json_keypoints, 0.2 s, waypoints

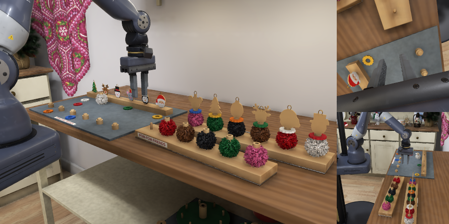R 445 -172 124, -1 0 -100, -94 34 1, 30. Base. Camera -386 -686 348, 86 42 -29, 43 -90 -3
{"arm": {"points": [446.2, -172.6, 243.8, 468.8, -180.8, 123.6, 421.5, -164.0, 124.0]}, "base": [0.0, 0.0, 0.000]}

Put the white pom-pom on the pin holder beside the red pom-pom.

{"arm": {"points": [473.3, -128.9, 244.4, 496.2, -136.5, 124.2, 448.9, -119.7, 124.6]}, "base": [-0.1, -0.1, 0.000]}
